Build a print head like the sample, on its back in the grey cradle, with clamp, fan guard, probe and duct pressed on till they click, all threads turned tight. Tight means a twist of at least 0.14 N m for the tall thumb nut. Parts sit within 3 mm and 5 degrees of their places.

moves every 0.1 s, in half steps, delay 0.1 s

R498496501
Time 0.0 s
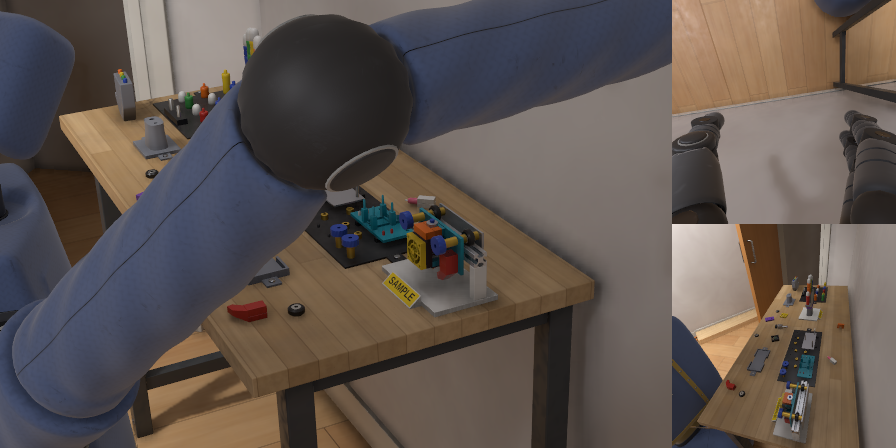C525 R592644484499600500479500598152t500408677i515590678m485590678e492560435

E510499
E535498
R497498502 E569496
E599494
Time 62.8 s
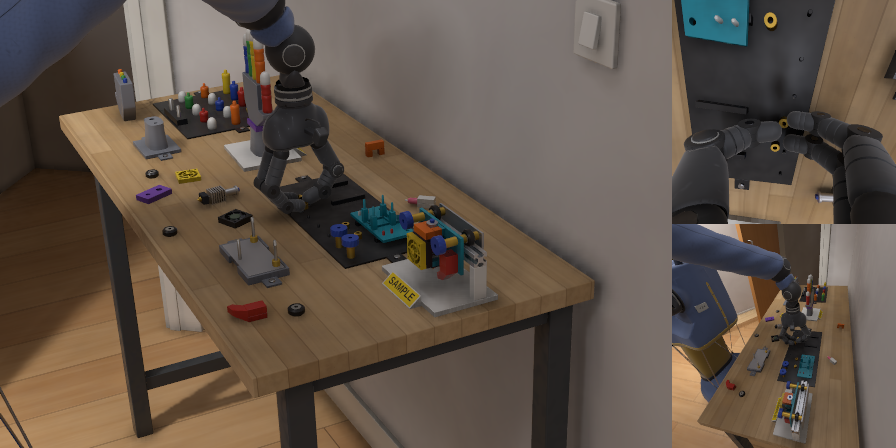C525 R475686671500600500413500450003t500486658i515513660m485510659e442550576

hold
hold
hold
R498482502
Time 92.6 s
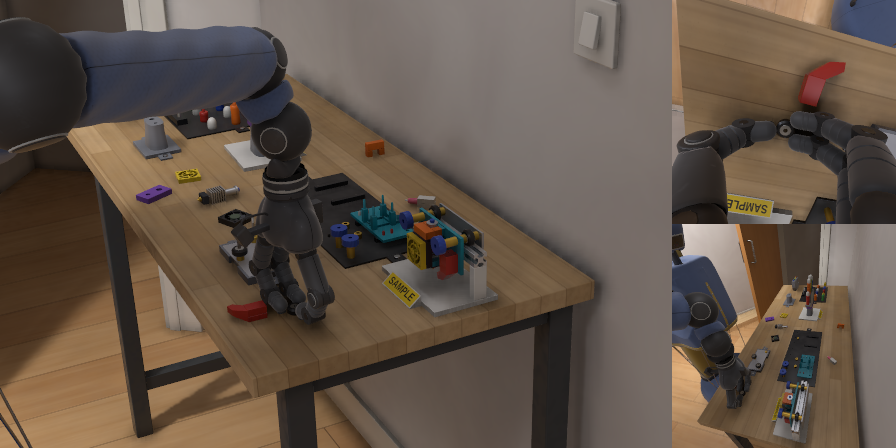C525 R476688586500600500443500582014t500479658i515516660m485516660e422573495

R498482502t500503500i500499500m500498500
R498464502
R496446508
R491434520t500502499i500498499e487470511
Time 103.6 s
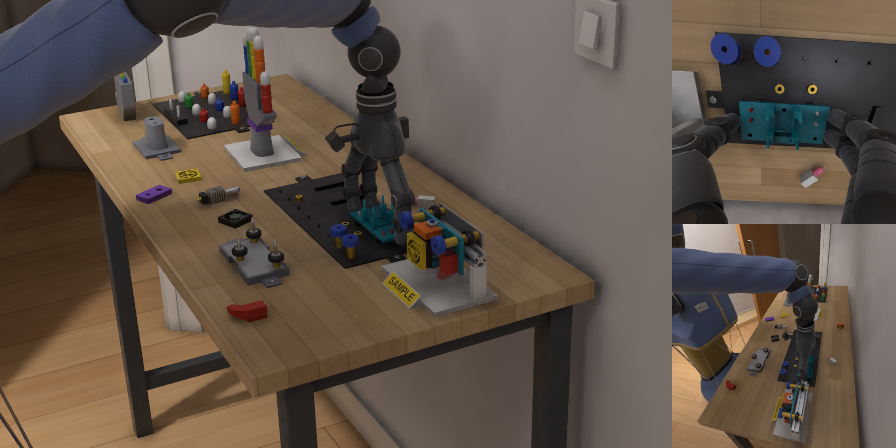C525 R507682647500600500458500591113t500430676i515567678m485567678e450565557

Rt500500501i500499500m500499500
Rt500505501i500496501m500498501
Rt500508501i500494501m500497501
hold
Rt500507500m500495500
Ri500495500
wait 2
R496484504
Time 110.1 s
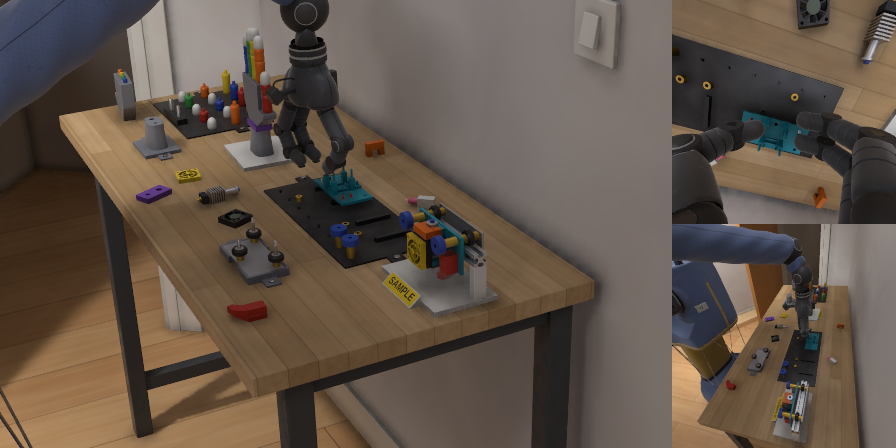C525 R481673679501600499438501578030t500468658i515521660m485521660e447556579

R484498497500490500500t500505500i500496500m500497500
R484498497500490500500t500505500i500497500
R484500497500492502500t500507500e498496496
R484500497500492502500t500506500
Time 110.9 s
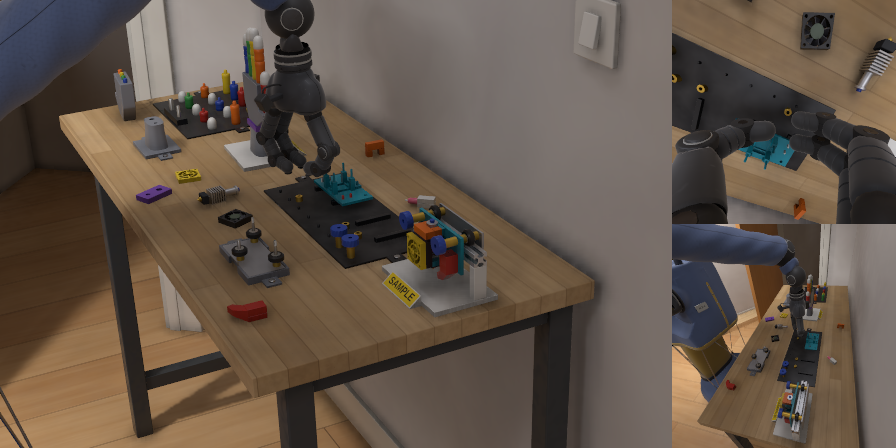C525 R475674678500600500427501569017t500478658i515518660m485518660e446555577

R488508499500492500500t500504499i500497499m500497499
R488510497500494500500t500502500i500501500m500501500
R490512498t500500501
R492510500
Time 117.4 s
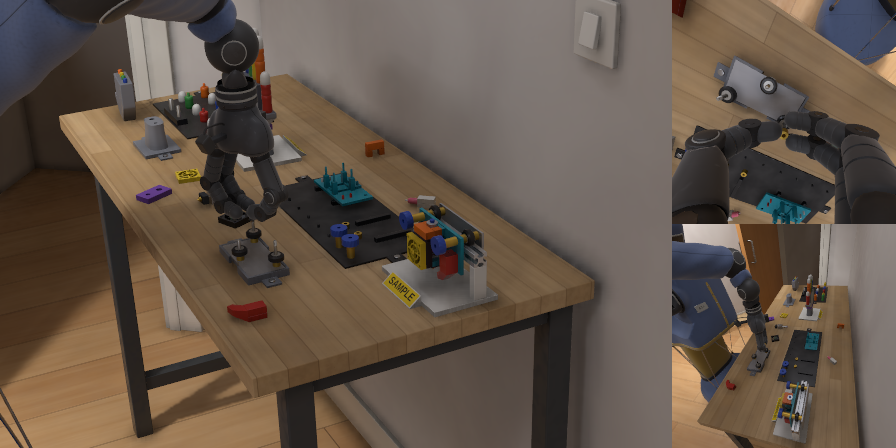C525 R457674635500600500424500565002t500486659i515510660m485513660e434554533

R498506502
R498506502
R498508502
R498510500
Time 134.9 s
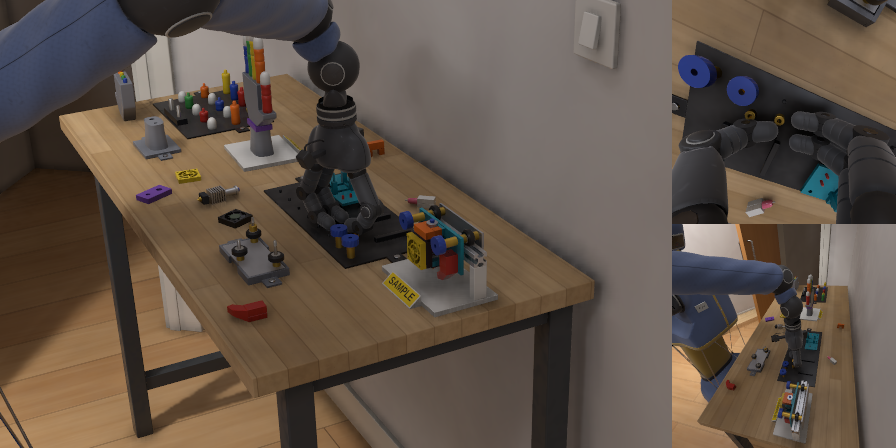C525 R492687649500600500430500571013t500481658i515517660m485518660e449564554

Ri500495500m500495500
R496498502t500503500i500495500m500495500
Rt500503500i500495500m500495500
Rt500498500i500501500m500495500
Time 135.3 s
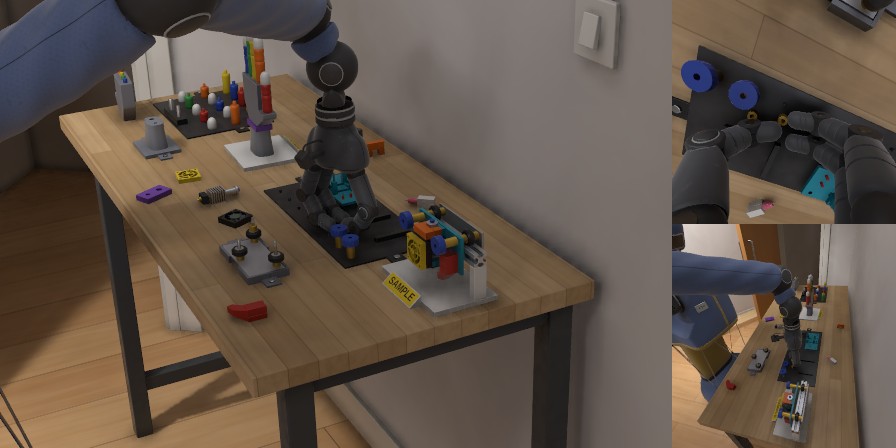C525 R492687648500600500430500571003t500486658i515513660m485512660e448564553

Rt500500499i500500499m500500499
Ri500499499m500501499
Rt500502500i500498500m500501500
Rt500501500i500499500m500502500
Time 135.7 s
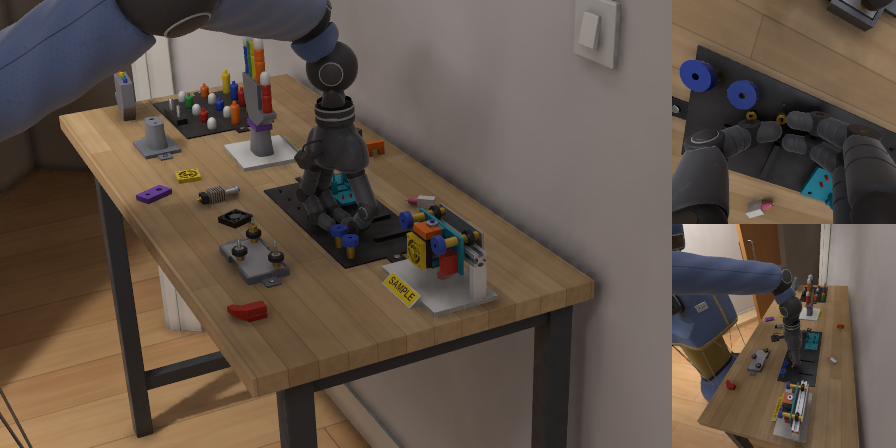C525 R492687648500600500430500571001t500486658i515511659m485509659e448564553

Rt500497501i500504501m500505501
Rt500494500i500506500m500507500
Rt500495500i500506500
Rt500497500m500504500
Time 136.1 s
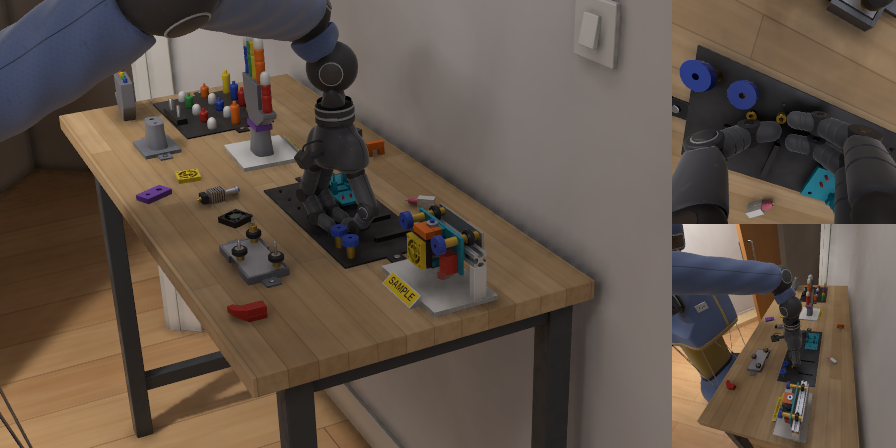C525 R492687648500600500430500571007t500484658i515514660m485514660e448564553

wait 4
Ri500501501
R498496500
R498484500
R496474498500494500500
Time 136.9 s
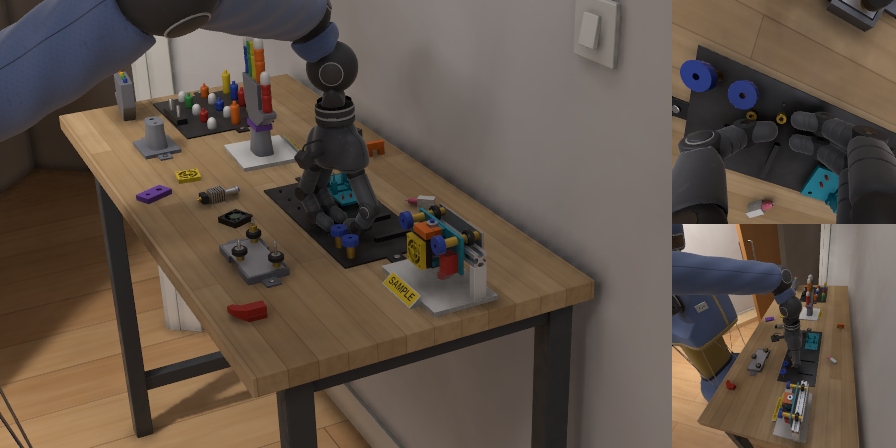C525 R492687648500600500430500571014t500481658i515517660m485517660e448564553

R496476496500472500500e488482501
R494486494498450500500
R494488492498440500500
R494492492500438500500
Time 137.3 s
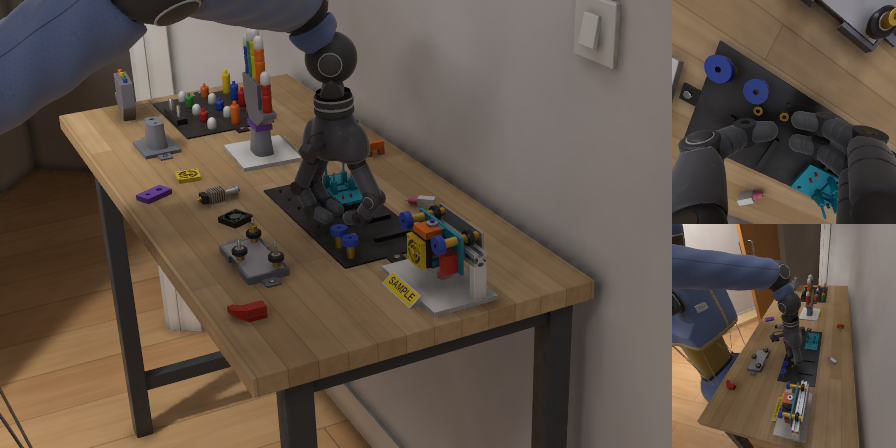C525 R491683647500600500414500550014t500481658i515518661m485518660e445559553

R496492492500436500500
R496492492500436500500e501506488
R494492492500442500500e505512486
R494494492498450500500
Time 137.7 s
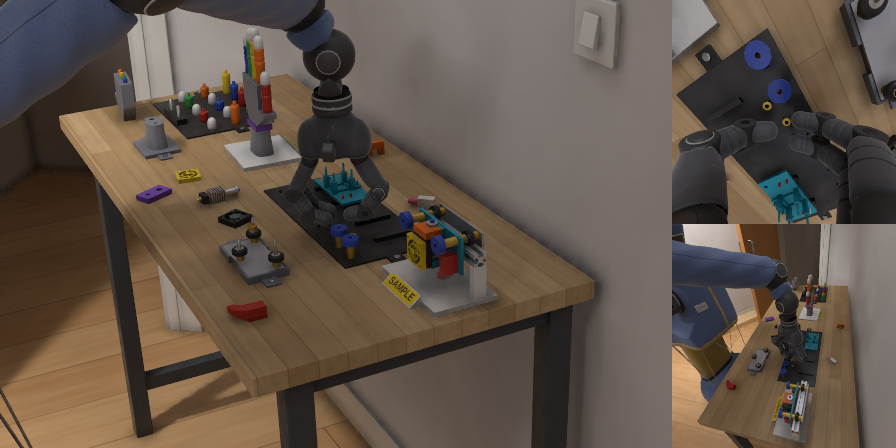C525 R491681645500600500401500510014t500481658i515518661m485518660e444558551

R496492496500466500500
R496494500500482500500
hold
hold
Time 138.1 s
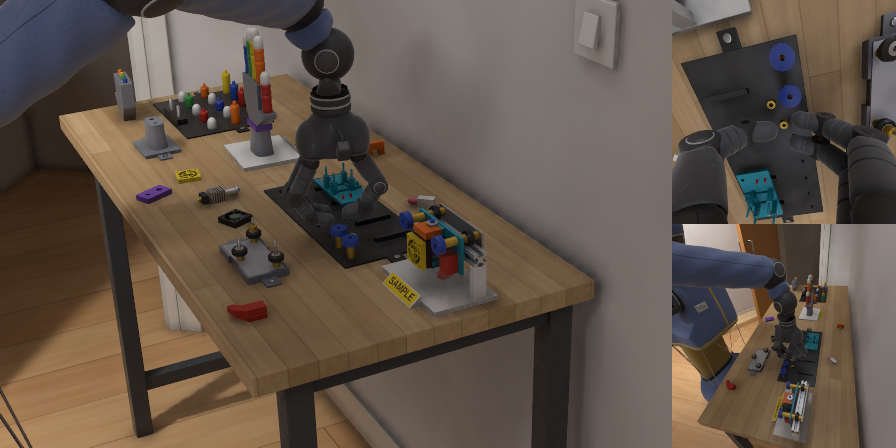C525 R490681644500600500401500483014t500481658i515518661m485518660e443557550

R496514498
R496526496
R498526498
R498518500
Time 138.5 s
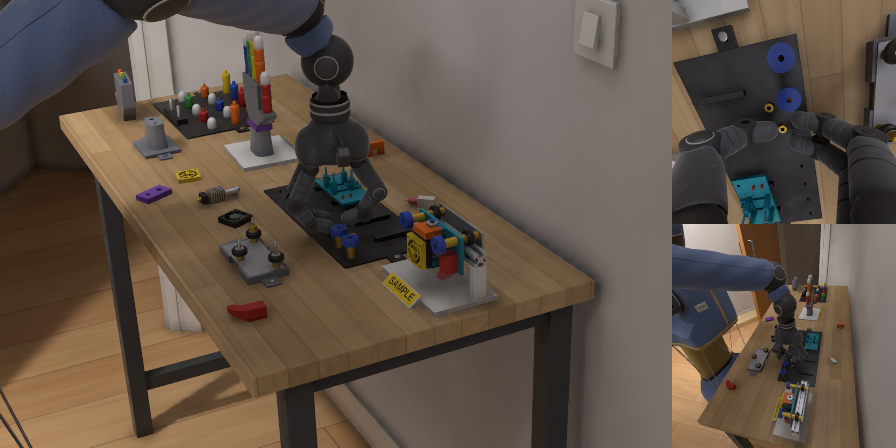C525 R490684643500600500401500483014t500481658i515518661m485518660e444559550

R498510502
hold
R498498502
hold
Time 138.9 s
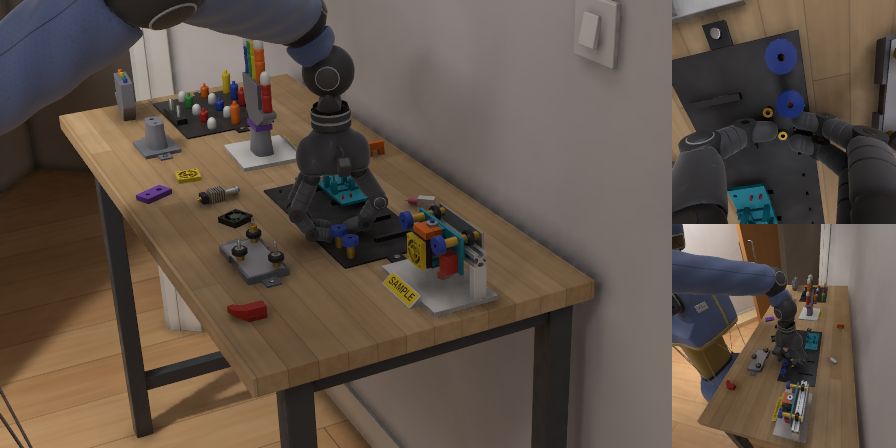C525 R490687643500600500401500483014t500481658i515517659m485518660e445561550

hold
hold
Ri500500499
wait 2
R498498502t500505500i500496500m500495500
hold
Ri500496500
R498498502t500504500i500496500m500495500
Rt500498500i500496500m500501500
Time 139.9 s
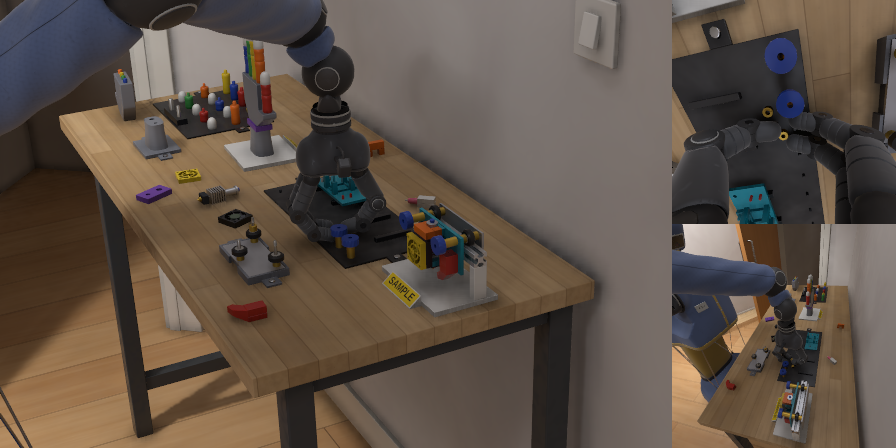C525 R490687643500600500401500483005t500485659i515513660m485513660e445561550

Ri500496501m500501500
Ri500496501
Rt500501500i500501500m500499500
Rt500503499i500501499m500498499
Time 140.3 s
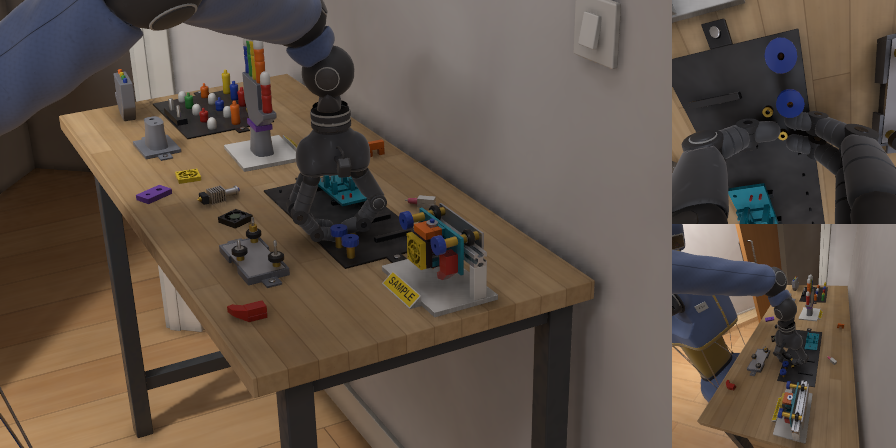C525 R490687643500600500401500483005t500484658i515509660m485514660e445561550

hold
hold
hold
hold
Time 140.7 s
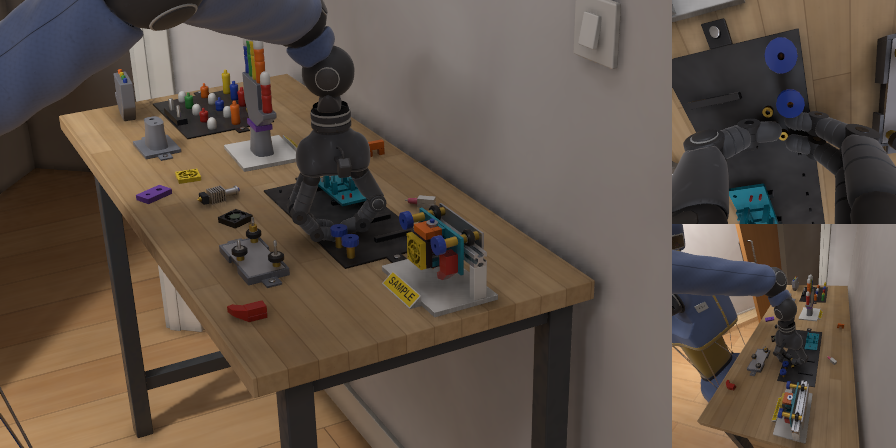C525 R490687643500600500401500483003t500485658i515510659m485513659e445561550

hold
R498496502
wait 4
Rm500499500
Rt500501500m500499500
Rt500498500i500502500m500502500
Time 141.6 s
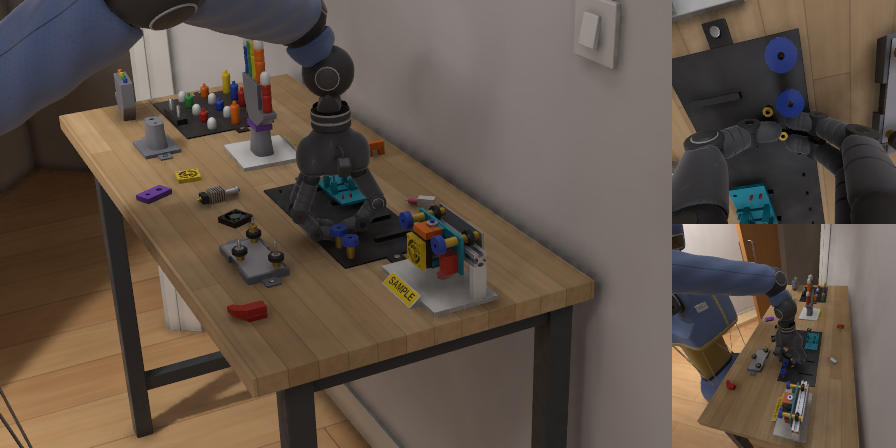C525 R490687643500600500401500483003t500486658i515510659m485513660e445561550

Rt500497500i500503500m500503500
Rt500496500i500504500m500504500
Ri500505500m500502500
Ri500504501m500501500
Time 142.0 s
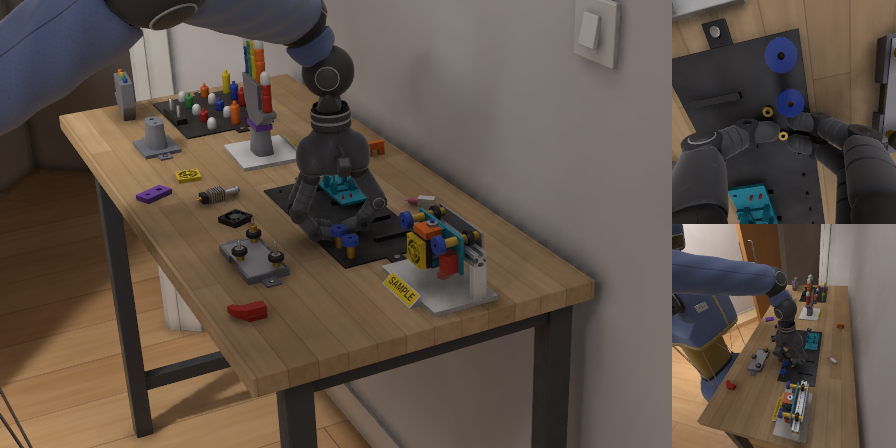C525 R490687643500600500401500483009t500483658i515513659m485516660e445561550

Ri500503501m500501500
hold
hold
Ri500501500
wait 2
Rt500505500i500495500m500495500
R498496504
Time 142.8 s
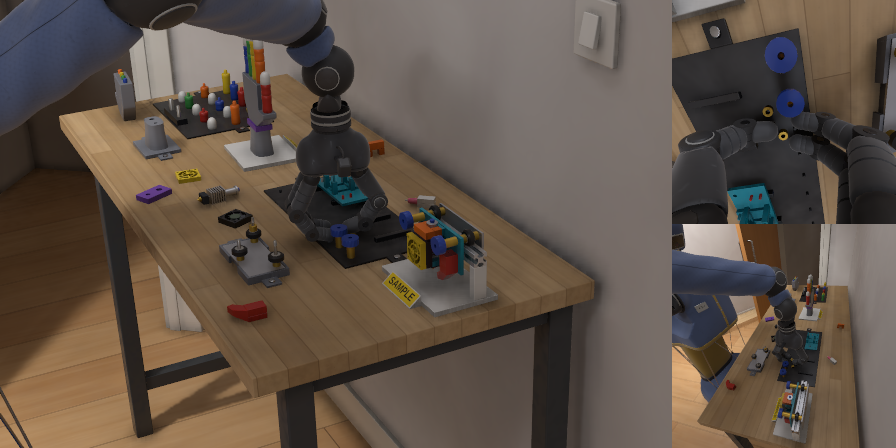C525 R490687643500600500401500483014t500481658i515517660m485517660e445561550

Ri500495500m500495500
Rt500503500i500495500m500495500
Rt500498500i500495500m500500499
Rt500498500i500495500m500501500
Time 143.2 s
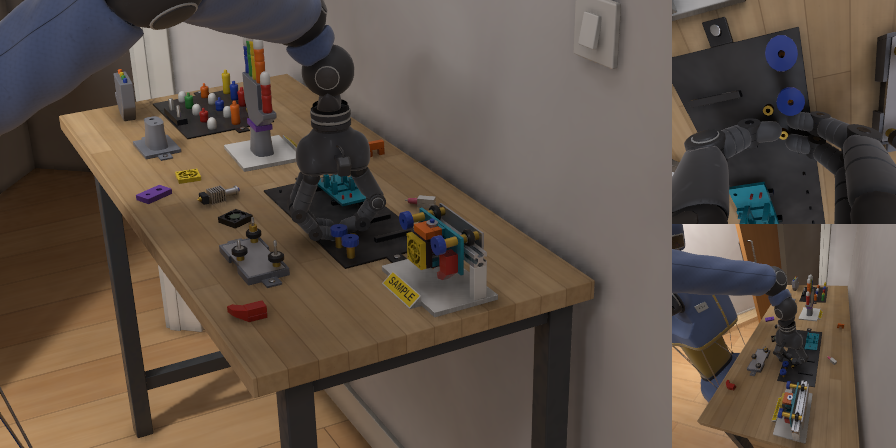C525 R490687644500600500401500483004t500486658i515512660m485513660e445561550

Rt500501499i500500499m500498499
hold
Rm500497499
hold
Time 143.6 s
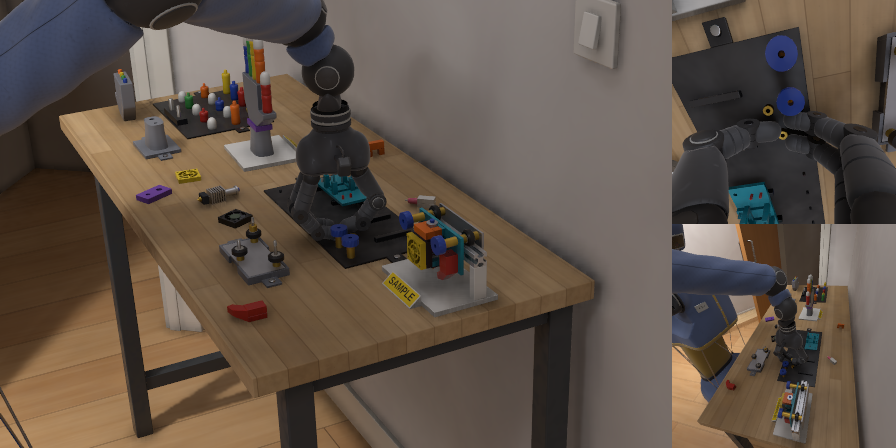C525 R490687644500600500401500483003t500485658i515509659m485512660e445561550

hold
hold
hold
R498494502
R498492502
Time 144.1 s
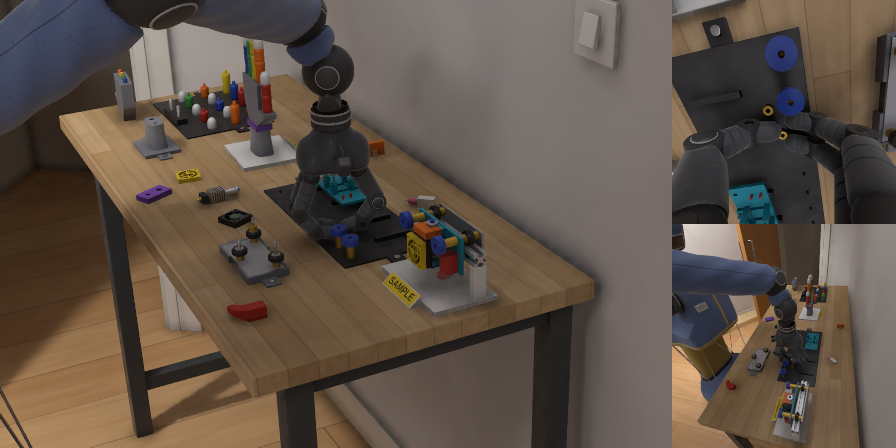C525 R490687644500600500401500483003t500485658i515510659m485512660e445561550

R496492500
R496492500
R498492502
hold
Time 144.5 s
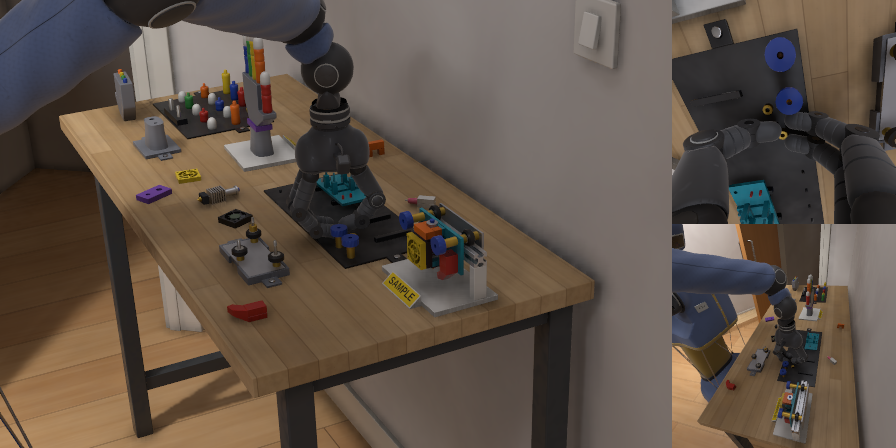C525 R490686643500600500401500483003t500485658i515510659m485512660e445560550

R498496502
R498496500
hold
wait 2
R498484506
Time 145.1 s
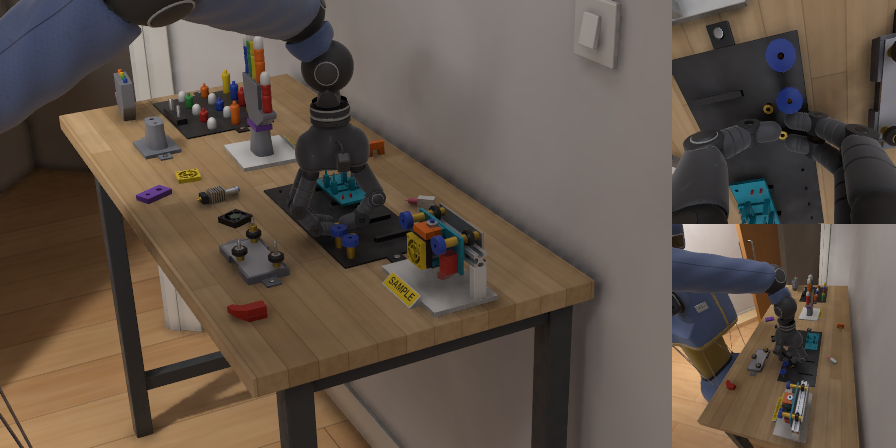C525 R490685643500600500401500483003t500485658i515510659m485512660e445560550

R498468510
R495450512e486476509
R492442508e480470503
R475448483
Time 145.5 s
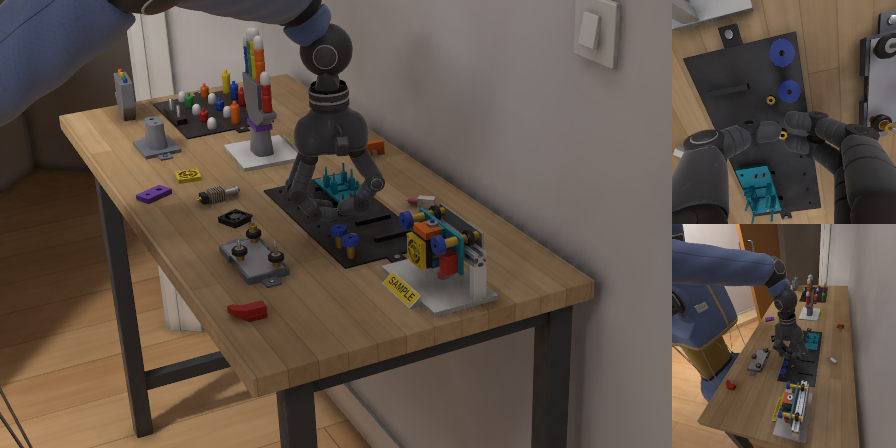C525 R489676645500600500401500483003t500485658i515510659m485512660e441555551

R460462454
R451478432
R447492424
R445498423e465502422
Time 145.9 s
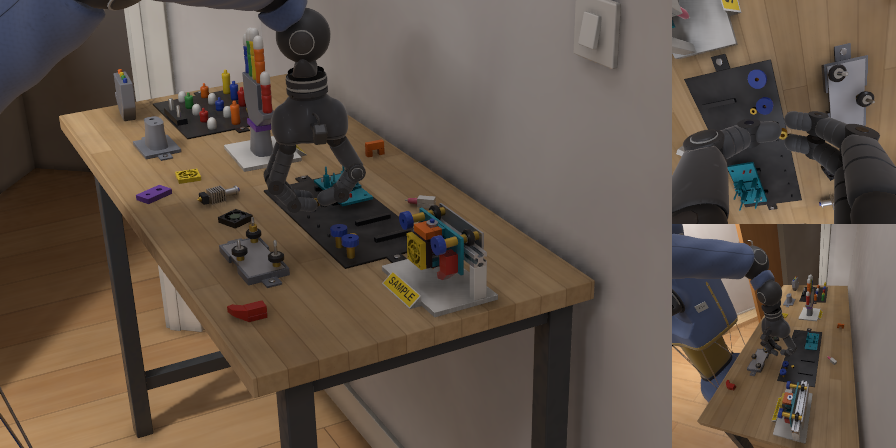C525 R481671634500600500401501483003t500485658i515510659m485512660e436553540

R449498430e463502426
R455498440e469506437
R462500448
R474502463
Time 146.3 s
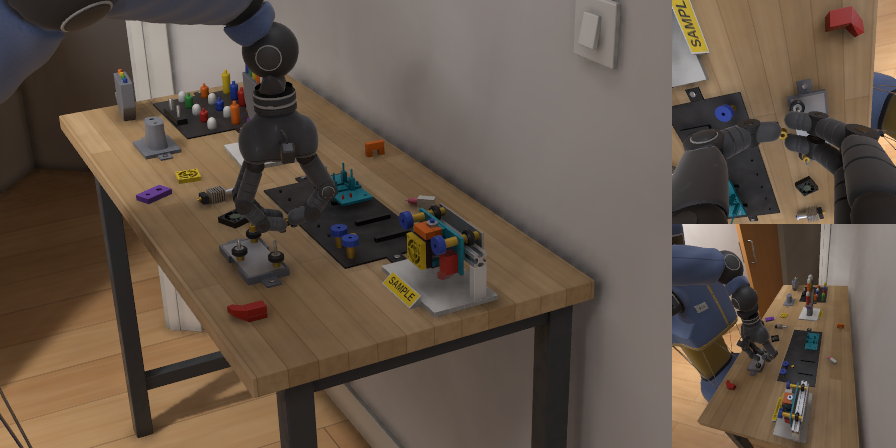C525 R470672618501600500401501483003t500485658i515510659m485512660e427553521

R483504477
R490504492
R494502498
hold
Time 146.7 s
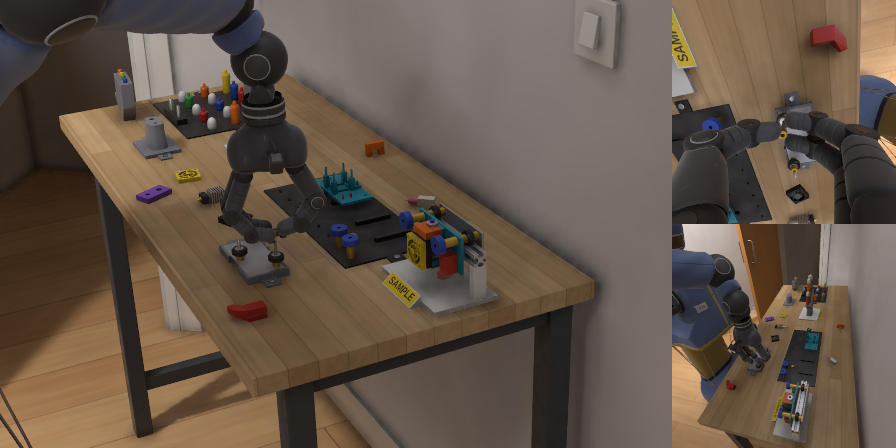C525 R468673614500600500401500483003t500485658i515510659m485512660e426555518

R498498502
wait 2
R498500500
R498502500
R498502500
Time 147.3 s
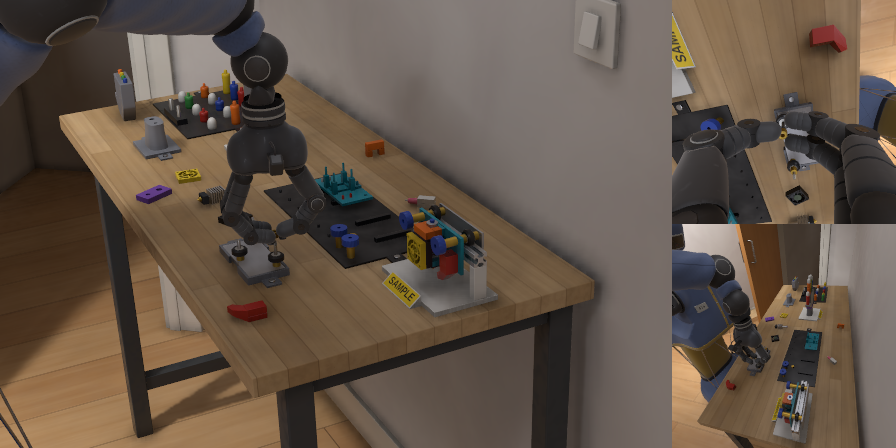C525 R468673614500600500401500483003t500485658i515510659m485512660e426555518

R498502502
R498504502
R498504502
R498506502
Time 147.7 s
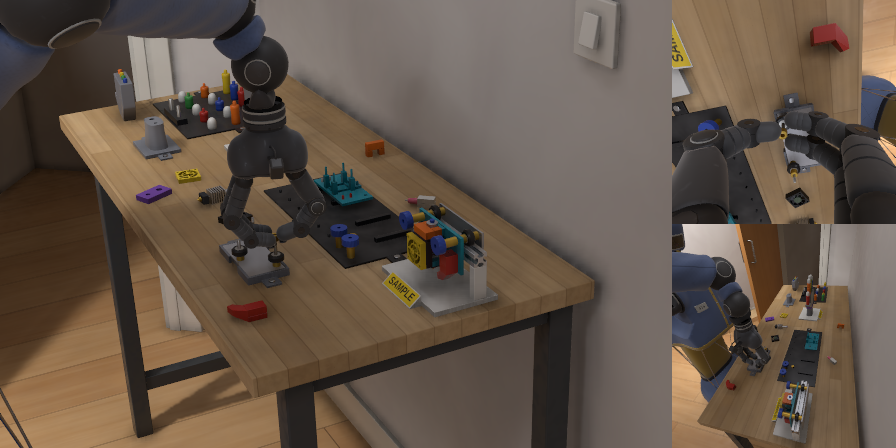C525 R468675614500600500401500483003t500485658i515510659m485512660e426555518

R498506502
R498510500
R496514500
R496516502
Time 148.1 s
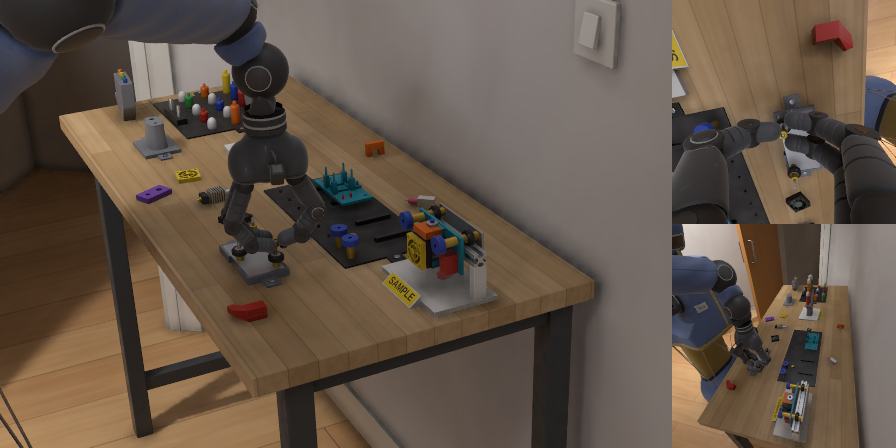C525 R468678614500600500401500483003t500485658i515510659m485512660e428557518

R498514502
R498508502
hold
hold
